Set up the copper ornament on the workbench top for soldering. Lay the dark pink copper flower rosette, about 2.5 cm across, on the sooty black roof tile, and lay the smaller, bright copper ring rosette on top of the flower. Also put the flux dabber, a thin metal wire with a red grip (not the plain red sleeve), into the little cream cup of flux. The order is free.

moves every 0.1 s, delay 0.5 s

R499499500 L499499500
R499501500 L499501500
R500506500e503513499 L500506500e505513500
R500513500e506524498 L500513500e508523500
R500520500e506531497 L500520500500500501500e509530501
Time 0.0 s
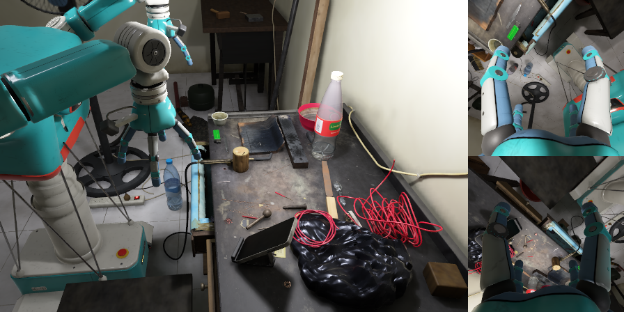C536 R464596380499600500491500600126t500427623i572500623m500572623r428500623e408555337 L449587484500600500509500400126t500573623i573500623m500427623r427500623e425546552

R500523500500500500500e506532497 L500522500e510532501
R499525500e505532497 L499526500e510533501
R500524500500500501500e505530497 L500524499e509530501
R499520500e504526498 L499520500e508526501
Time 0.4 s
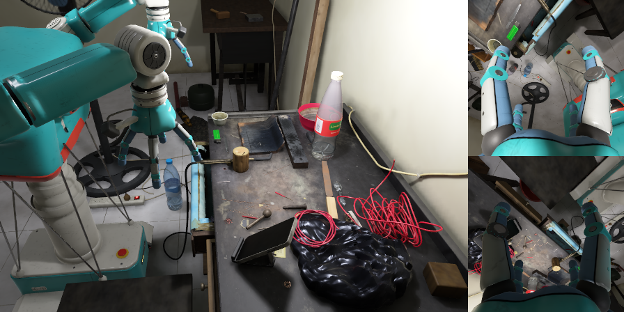C536 R464599380499600500491500600126t500427623i572500623m500572623r428500623e408557337 L449589485500600500509500400126t500573623i573500623m500427623r427500623e426548552

R499517500e503523498 L499516500e506523501
R499518500e503524498 L499518500e507524500
R499519500e503525498 L499519500e507525500
R499520500e503526498 L499520500e508526500
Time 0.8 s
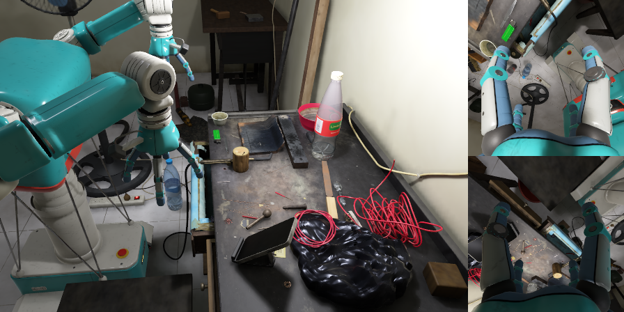C536 R464610380499600500491500600126t500427623i572500623m500572623r428500623e411570335 L449600485499600500509500400126t500573623i573500623m500427623r427500623e430561552

R499519500e503526498 L499519500e508526500
R499519500e503526498 L499519500e508527500
R499520500e503528498 L499520500e509528500
R499521500e504529497 L499521500e509529499
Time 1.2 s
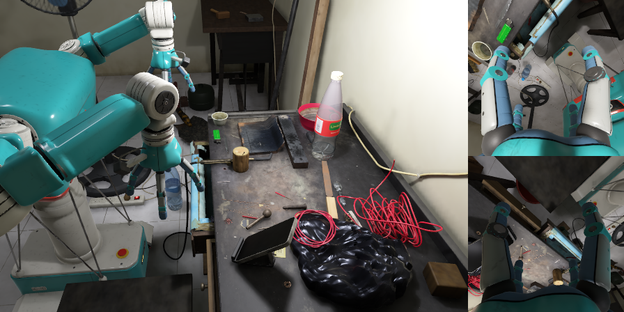C536 R464618380498600500491500600126t500427623i572500623m500572623r428500623e412581334 L450609484499600500509500400126t500573623i573500623m500427623r427500623e433572553

R499518499e503526498 L499518500e509526499
R499515500500500499500e503525498 L498515499e508525498
R499510500e504524499 L498510499e508522497
R498505500e503517499 L498505500e506514498
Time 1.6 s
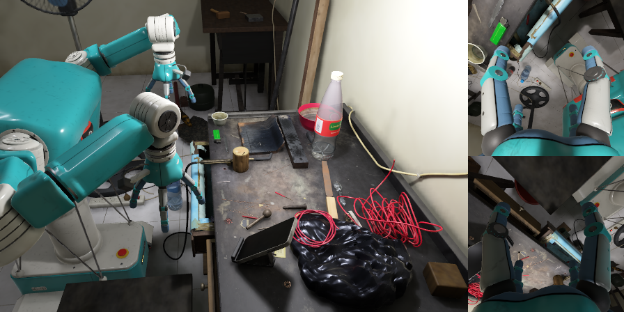C536 R464628380498600500491500600126t500427623i572500623m500572623r428500623e414592334 L449618485499600500509500400126t500573623i573500623m500427623r427500623e437584553

R498499500e501507499 L498499500500500499500e503505499
Re500501499
hold
R500501500500500500500
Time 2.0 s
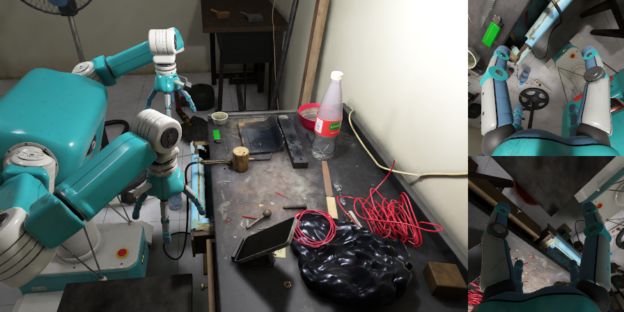C536 R464636380499600500491500600126t500427623i572500623m500572623r428500623e415603333 L449626484499600500509500400126t500573623i573500623m500427623r427500623e440595553

L499500500
hold
hold
hold
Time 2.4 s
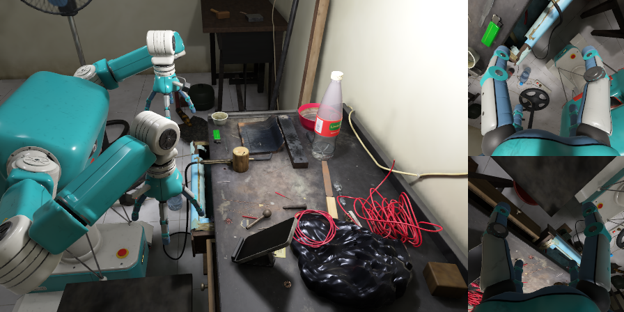C536 R463636380499600500491500600126t500427623i572500623m500572623r428500623e416608333 L449626484500600500509500400126t500573623i573500623m500427623r427500623e442598552

hold
hold
hold
R501499501500497500500t500508500i492500500m500492500r508500500 L499499502
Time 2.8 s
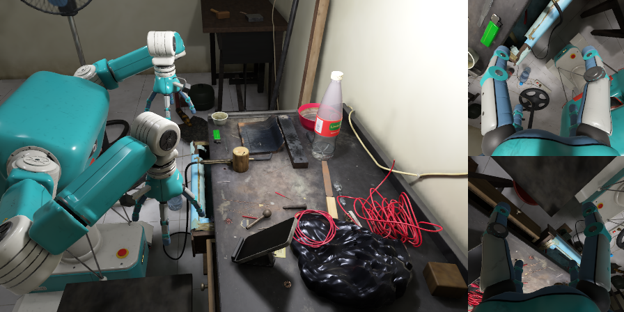C536 R464636380499600500491500600126t500427623i572500623m500572623r428500623e416608333 L449627485500600500509500400126t500573623i573500623m500427623r427500623e442598552

R503500502499494501500t500512500i488500500m500488500r512500500 L499499504e497495505
R505501503498490501500t500511500i489500500m500489500r511500500 L498499507e495492509
R506502504497486501500t500509499i490500499m500490499r510500499 L497498510e494492512
R507502506496482501500t500506500i490500500m500490500r510500500e514502508 L496498514e493492516
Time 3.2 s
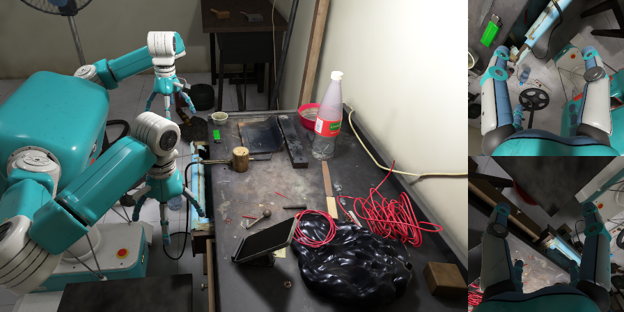C536 R464636380499600500491500600126t500427623i572500623m500572623r428500623e416608333 L449627485500600500509500400126t500573623i573500623m500427623r427500623e442598552

R510503507496479502500t500505500i489500500m500489500r511500500e514498509 L497499517e490490519
R511503507496478502500t500505500i488500500m500488500r512500500e513494510 L497498519e488488520
R510503507495477501500t500506500i489500500m500489500r511500500e512493510 L495497522e486489523
R510503507494476500500t500508500i489500500m500489500r511500500e510492509 L495498524e487495525
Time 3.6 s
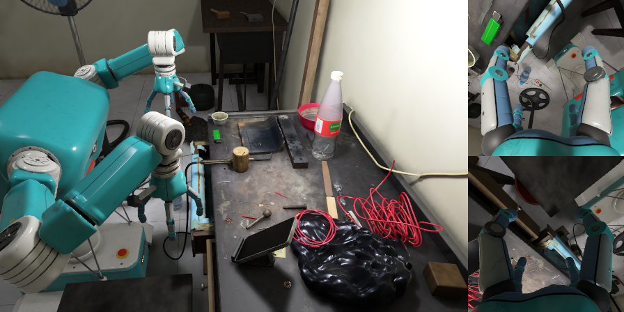C536 R465637381498600498480502598108t500439623i560500624m500560624r440500624e419609334 L448627487500600500509500400126t500573623i573500623m500427623r427500623e441597554

R511503508495476500500t500508500i488500500m500488500r512500500e510495509 L495499526e489501525
R511503508495477499500t500509500i488500500m500488500r512500500e510497508 L494498528e488503526
R510504507495477499500t500508500i488500500m500488500r512500500e508497507 L494498529
R509503507495476499500t500512500i487500500m500487500r513500500e507496507 L494498530
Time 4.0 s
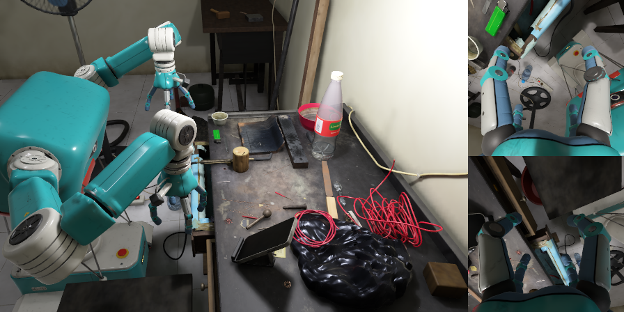C536 R469639383497600492455506589090t500445623i549500623m500549623r451500623e425608337 L447627493500600500508500400126t500573623i573500623m500427623r427500623e436592562

R510504507495476498500t500512500i494500500m500494500r506500500 L494498532
R510504507495476498500t500512500i494500500m500494500r506500500 L494498533
R510504507495476498500i497500499m500497499r503500499 L493498533
R510503507496477497500t500507497i486500495m500486495r514500495 L493497532
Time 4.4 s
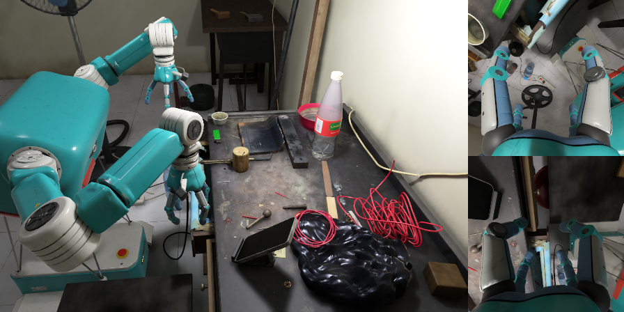C536 R475641387502599483424512564064t500456623i535500624m500535624r465500624e429606341 L445626506500600500509500400126t500573623i573500623m500427623r427500623e431592573

R510503507496476496500t500504500i498500500m500498500r502500500 L494498533
R510504507496476496500t500506498i493500497m500493497r507500497 L494498532
R510504507496476496500t500513496i485500493m500485493r515500493 L494498532
R510504507497476496500t500501500i501500500m500501500r499500500 L494497531
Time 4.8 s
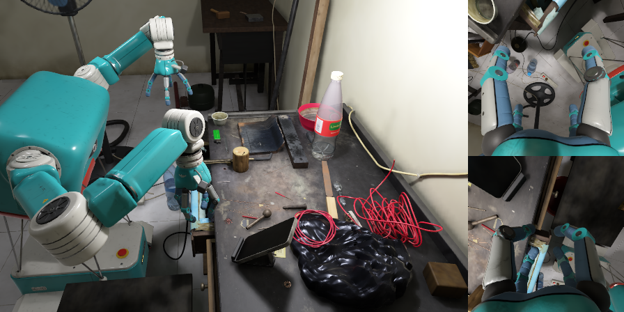C536 R479643390511597478407518532041t500470623i525500624m500525624r475500624e432605344 L443626519500600500509500400126t500573623i573500623m500427623r427500623e424593584

R509504506497476496500t500497502i508500503m500508503r492500503 L494498530
R509504506497476495500i512500505m500512505r488500505 L494498528
R509504506498477495500 L494498527
R509505506498478496500 L495498526
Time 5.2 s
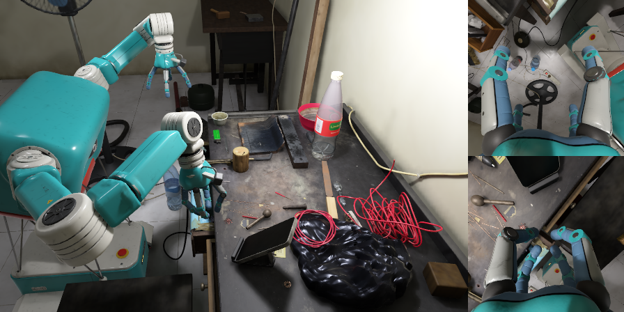C536 R484645392523595478403523497027t500477622i518500621m500518621r482500621e434607345 L440626533500600500509500400126t500573623i573500623m500427623r427500623e414596595

R509504505499480496500 L496498523
R507504504499482496500 L496498520
R506503503500485496500 L496498518
R505503503500488497500 L497498515
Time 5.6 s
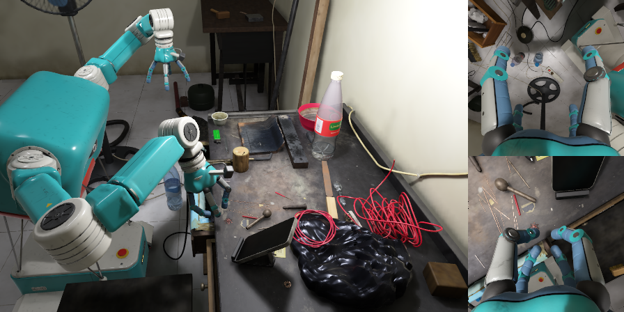C536 R489647395534592483410528467029t500478623i520500622m500520622r480500622e433608344 L438625544500600500508500400126t500573623i573500623m500427623r427500623e404598602

R504503502500490498500 L497499512
R502504502500493499500 L498499508
R501503501500495499500 L498498505
R500501501
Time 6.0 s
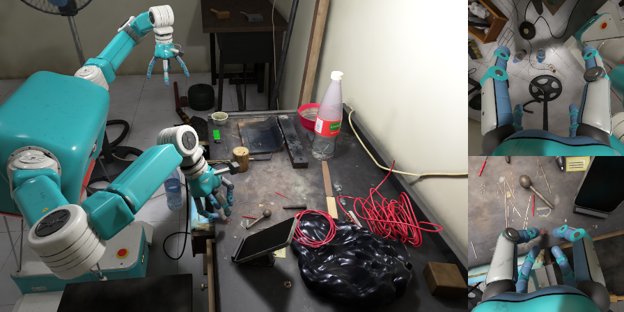C536 R493650398544590494428532439032t500477623i523500623m500523623r477500623e431610341 L436625555500600500508500400126t500573623i573500623m500427623r427500623e395599607

hold
R499499500
hold
hold
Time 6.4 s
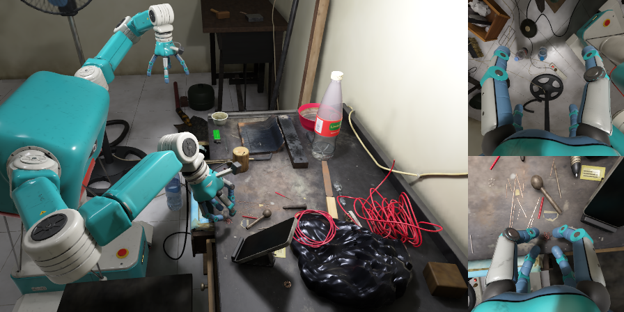C536 R495652399547588500437533430032t500477623i523500623m500523623r477500623e429611340 L436625560500600500508500400126t500573623i573500623m500427623r427500623e390600609

hold
R499498500
R499497500 L499498500
hold
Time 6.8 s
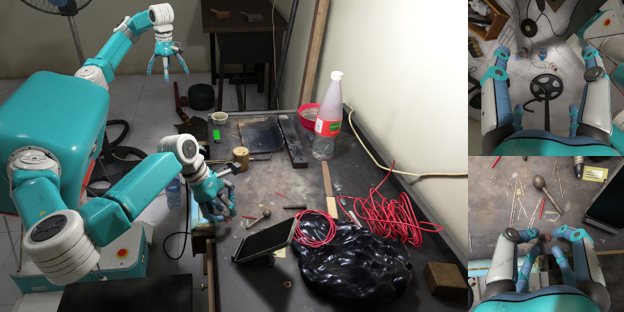C536 R495652399547588501438534429032t500477623i523500623m500523623r477500623e429612340 L436625560500600500509500400126t500573623i573500623m500427623r427500623e390600609

hold
L499498500
hold
R500499500
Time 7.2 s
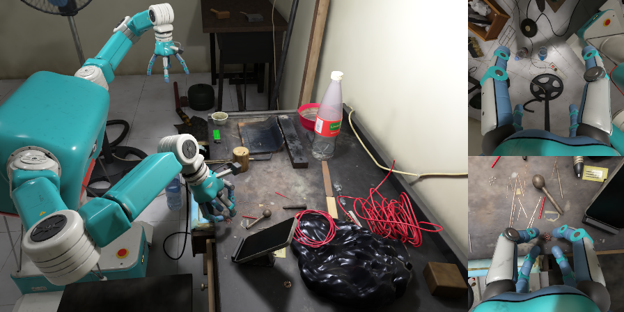C536 R495652399547588501438534429032t500477623i523500623m500523623r477500623e429612340 L436625560500600500509500400126t500573623i573500623m500427623r427500623e390600609

R501501500
R502503500
R502503499
R502502499
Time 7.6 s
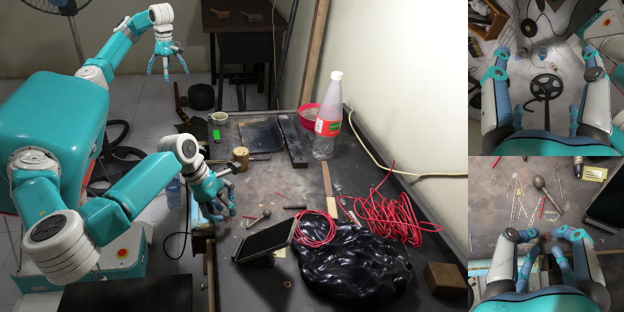C536 R495652399547588501438534429032t500477623i523500623m500523623r477500623e429611340 L436625560500600500508500400126t500573623i573500623m500427623r427500623e390600609

R502502500
R503502500
R503502500
R502502499
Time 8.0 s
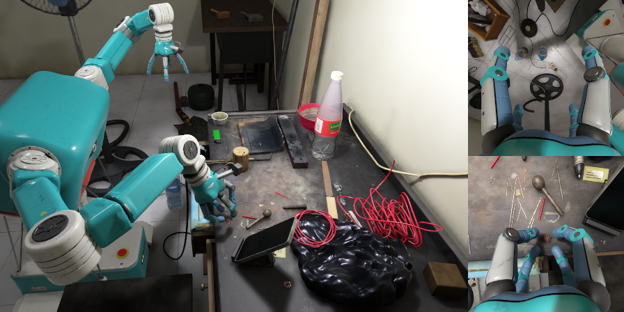C536 R496653399547588501438534429032t500477623i523500623m500523623r477500623e429612340 L435625560500600500509500400126t500573623i573500623m500427623r427500623e390600609

R502502499
R502502500
R501503500
R499503500
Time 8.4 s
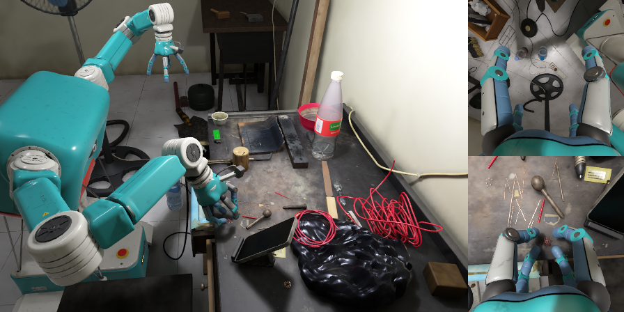C536 R497655399547588501438533429032t500477623i523500623m500523623r477500623e430613340 L435625560500600500509500400126t500573623i573500623m500427623r427500623e390600609

R499502500
R499502500
R499503500
R499498500
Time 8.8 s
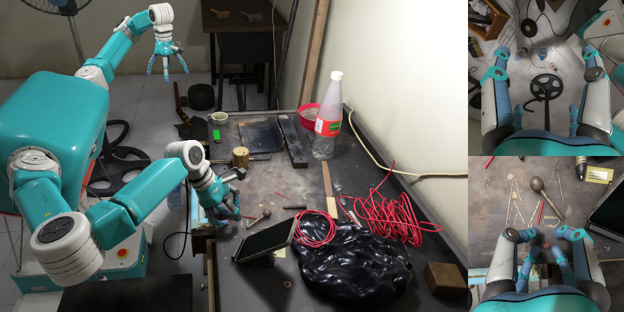C536 R498656399547588501438533429032t500477623i523500623m500523623r477500623e430613340 L435625560500600500509500400126t500573623i573500623m500427623r427500623e390600609

Rm500502501
R500498500r498500501
Rr499500500
hold
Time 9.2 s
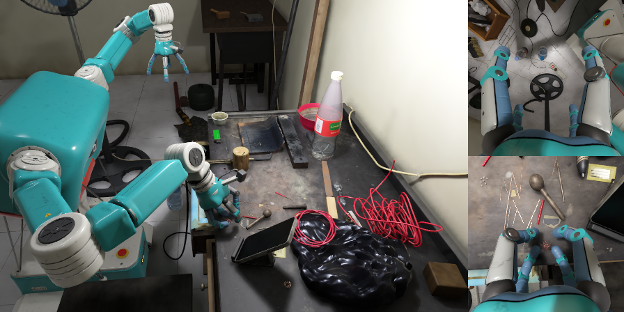C536 R498657399547588501438534429032t500477623i523500623m500522623r478500623e430614340 L435625560500600500509500400126t500573623i573500623m500427623r427500623e390600609

hold
R499500500m500502500
R499502500
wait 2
Rm500495501r505500501
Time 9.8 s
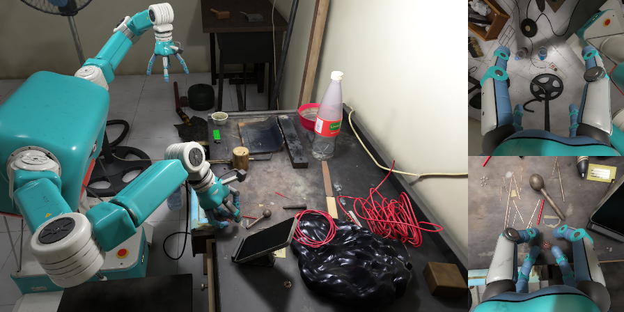C536 R498657399547588501438533429032t500477623i523500623m500522623r477500623e431614340 L435625560500600500509500400126t500573623i573500623m500427623r427500623e390600609

hold
Rm500497501r503500501
Rm500500501r499500501
Rm501502501r498499501
Rm502502502r498498502
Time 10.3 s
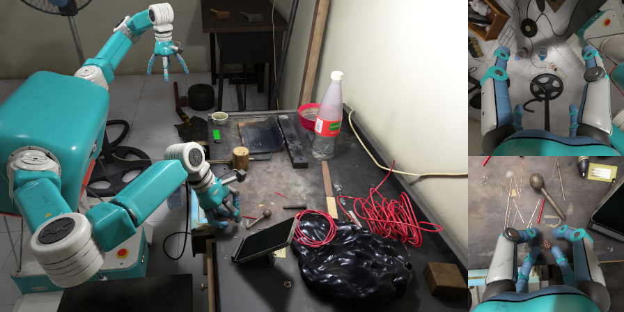C536 R498657399547588501438534429032t500477623i523500623m500522622r478500622e431614340 L435625560500600500509500400126t500573623i573500623m500427623r427500623e390600609

Rm502502502r497498502
hold
hold
Rm500494499r506500499
hold
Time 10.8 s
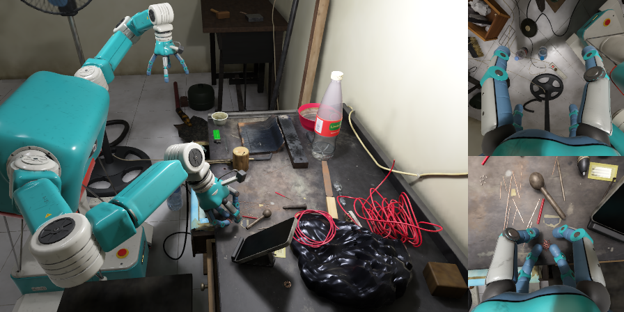C536 R498658399547588501438534429027t500477623i523500623m500517623r482500623e431614340 L435625560500600500509500400126t500573623i573500623m500427623r427500623e390600609

Rm500496500
Rm500500501r500500501
Rm500501501r499500501
Rm500502501r498500501
hold
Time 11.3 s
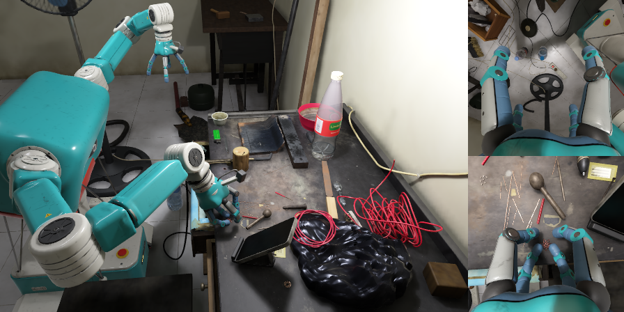C536 R498658399547588501438534429026t500477623i523500623m500516624r483500624e430614340 L435625560500600500509500400126t500573623i573500623m500427623r427500623e390600609

hold
hold
Rm500492497r508500497
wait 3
Rm500494498r506500498
hold
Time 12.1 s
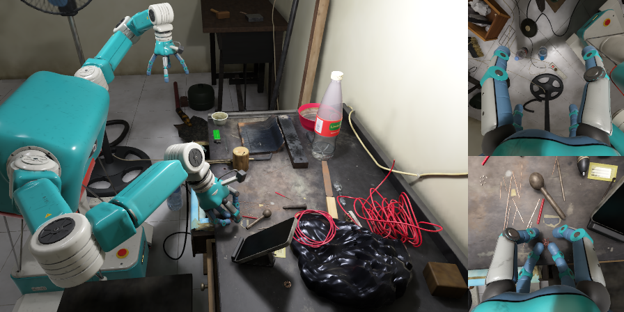C536 R498658399547588501438534429023t500477623i523500623m500513624r486500624e430614340 L435625560500600500509500400126t500573623i573500623m500427623r427500623e390600609

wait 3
R500498500m500496499r504500499
R500493500
R500483500
R500473501
R501460506499500500500m500497498
R503451515499499500500m500498499r502500499
R506452529500497500500
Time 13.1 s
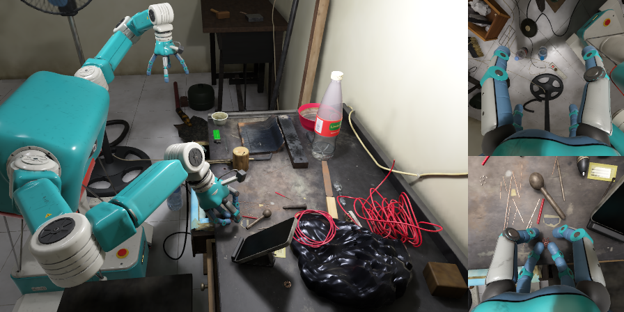C536 R498657399547588501438533429022t500477623i523500623m500513624r487500624e431614340 L436625560500600500509500400126t500573623i573500623m500427623r427500623e390600609

R509460541500495500500
R511471551499494500500e531488541
R512482556499493499500
R512491557500493499500
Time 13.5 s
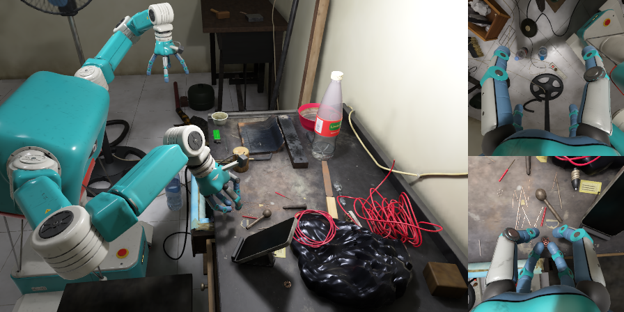C536 R499644401547588500438533429022t500477623i523500623m500513624r487500625e432611342 L435625560500600500509500400126t500573623i573500623m500427623r427500623e390600609

R513497558500493500500
R513499560500493500500
R513499560500493499500
R513499560501493499500
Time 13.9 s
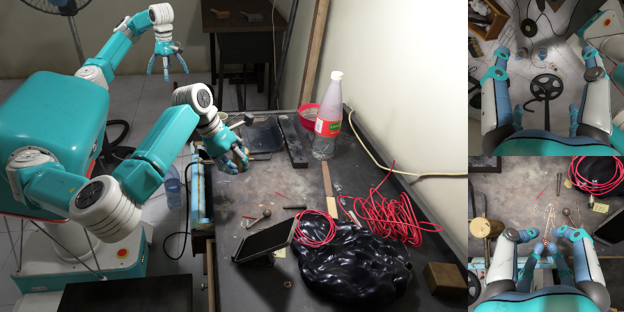C536 R503630419546589504444532424022t500477623i523500623m500513624r487500625e443606356 L435625560500600500509500400126t500573623i573500623m500427623r427500623e390600609

R513501559501493499500
R513507558500493499500
R512515554500493499500
R510526546500494500500
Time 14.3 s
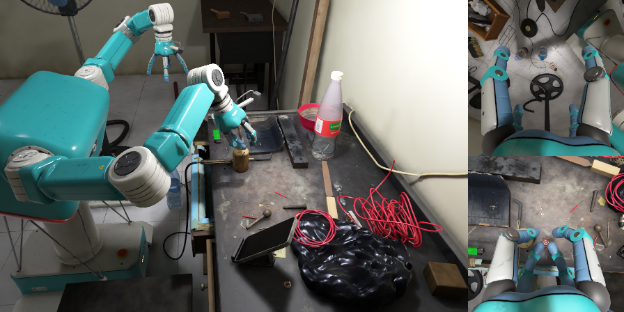C536 R509629444545589508452532418022t500477623i523500623m500513624r487500625e454605376 L435625560500600500509500400126t500573623i573500623m500427623r427500623e390600609

R508534536500496500500
R505536522501498499500
R502532511501499499500
R500526503
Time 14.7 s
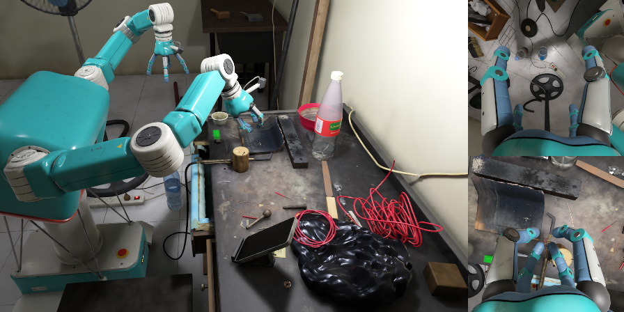C536 R515632470545589513461532414022t500477623i523500623m500513624r487500625e458605400 L435625560500600500509500400126t500573623i573500623m500427623r427500623e390600609

R499518501
R499508500
hold
hold
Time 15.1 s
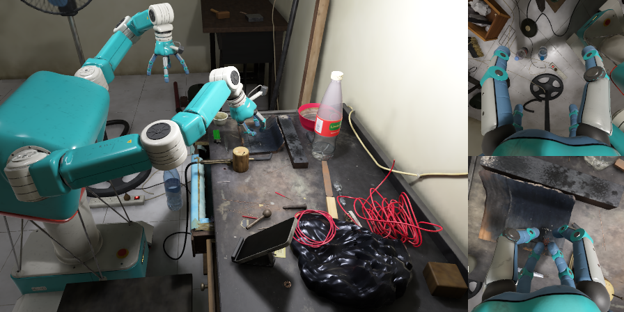C536 R518646483544588515465533412022t500477623i523500623m500513624r487500624e458611414 L435625560500600500509500400126t500573623i573500623m500427623r427500623e390600609

hold
R499499499500499500500
R499501499
R499503500
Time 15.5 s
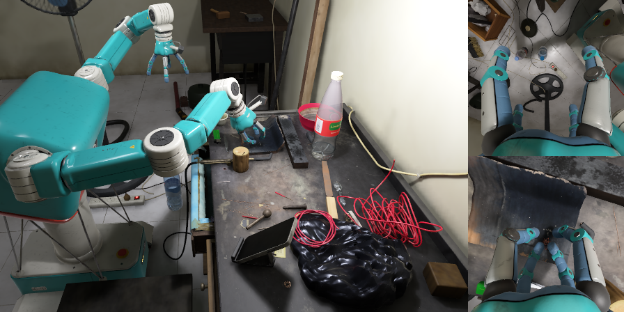C536 R518653484544588516466533412022t500477623i523500623m500513624r487500624e459616414 L435625560500600500509500400126t500573623i573500623m500427623r427500623e390600609

R499503500
R498503500
R499503500
R499498500
hold
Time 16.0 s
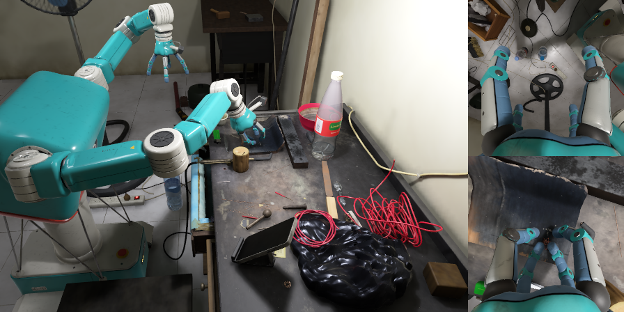C536 R518654484544588516466533412022t500477623i523500623m500513624r487500624e459616413 L435625560500600500509500400126t500573623i573500623m500427623r427500623e390600609

Rm500499499
Rr501500499
hold
Rr501500500
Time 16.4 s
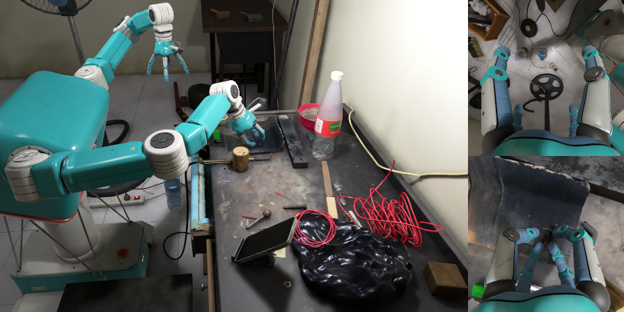C536 R518655484544588516466533412022t500477623i523500623m500513624r487500624e459617413 L435625560500600500509500400126t500573623i573500623m500427623r427500623e390600609

hold
Rm500499500r501500500
R500498500m500501500r500500499
R500497500t500498500i502500500m500502500r498500500
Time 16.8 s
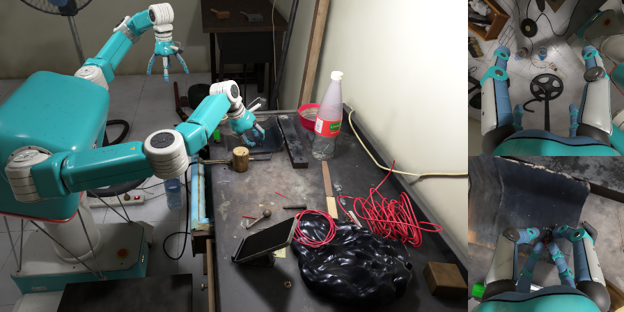C536 R518655484544588516466533412023t500477623i523500623m500513624r487500624e459617413 L435625560500600500509500400126t500573623i573500623m500427623r427500623e390600609

Rt500496500i504500500m500503500r496500500
R499496500t500498500i502500500m500506500r493500500
R499496500t500501500i499500500m500510499r490500499
R499491499501499500500t500503500m500508499r493500499
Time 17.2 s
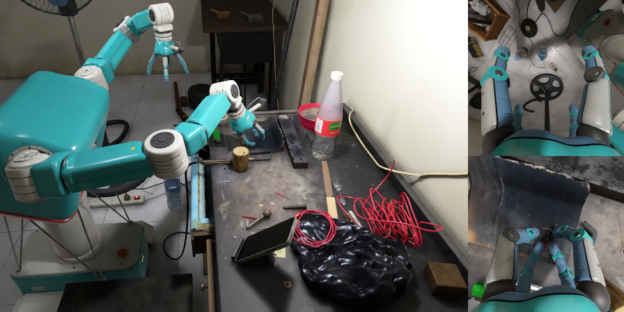C536 R518655484544588516466533412023t500477623i523500623m500513624r487500625e459617413 L435625560500600500509500400126t500573623i573500623m500427623r427500623e390600609

R498484497501498499500
R495472489501497499500m500502500
R490461477501496498500
R488456465501495497500
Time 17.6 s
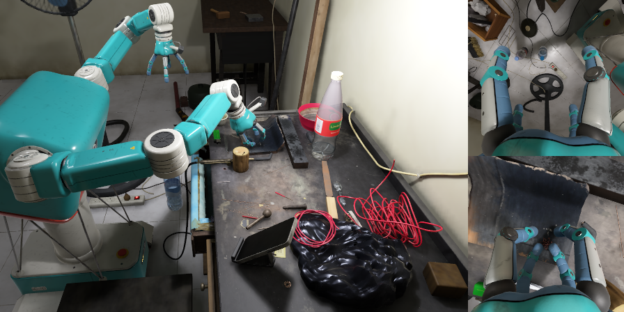C536 R518654484544588516466533412029t500474623i525500623m500517624r483500624e459617413 L435625560500600500509500400126t500573623i573500623m500427623r427500623e390600609

R487456457501494497500
R489465450501494497500
R490476443502494497500
R492488439502493498500
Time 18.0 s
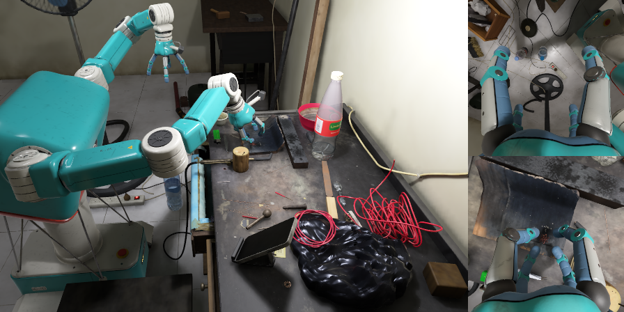C536 R517646481544588519470535411033t500477623i523500623m500523623r477500623e459614410 L436625560500600500509500400126t500573623i573500623m500427623r427500623e390600609

R493497437502493498500
R493503437502494498500
R494505438502495498500
R494505436501494498500
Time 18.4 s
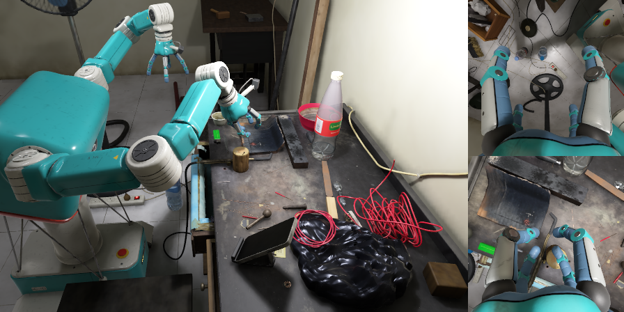C536 R512630461547585524479538410033t500477623i523500623m500523623r477500623e458607390 L435625560500600500509500400126t500573623i573500623m500427623r427500623e390600609

R494505437501494498500
R494505436502494498500
R494505437502494497500
R494505436502494497500
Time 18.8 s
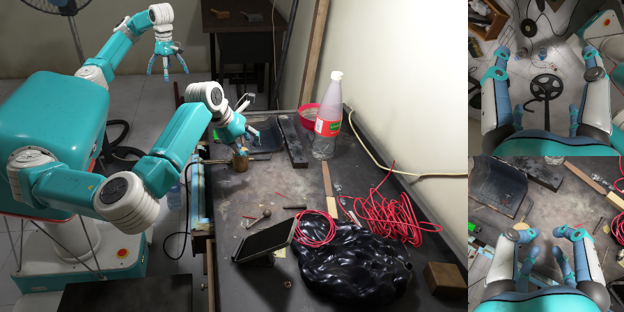C536 R509629435547582532489541409033t500477623i523500623m500523623r477500623e450610364 L436625560500600500509500400126t500573623i573500623m500427623r427500623e390600609

R494505436502494498500e456491474
R496506436502494498500e462490481
R497506437502494498500
R500508437502494498500
